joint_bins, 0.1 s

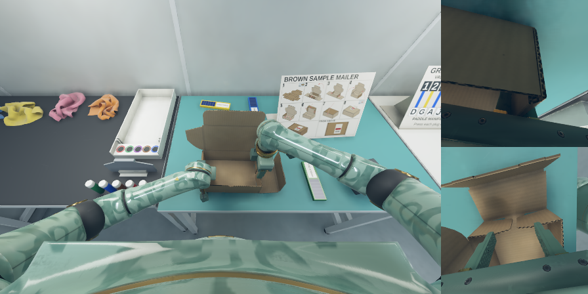R joints 43 30 -66 95 83 -108 1, 407 -150 85, 2 -1 -100, -100 0 -2, 67. L joints 28 19 -69 94 29 -92 95, 418 78 34, 52 5 -85, 1 100 6, 11. Torso joints 490. Base. Head 0 55. Camera 96 1 667, 57 0 -82, 0 -100 0

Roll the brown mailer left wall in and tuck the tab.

128 128 128 128 128 128 128 157 128 127 127 125 126 131 128 19 128 128 128 128 128 128
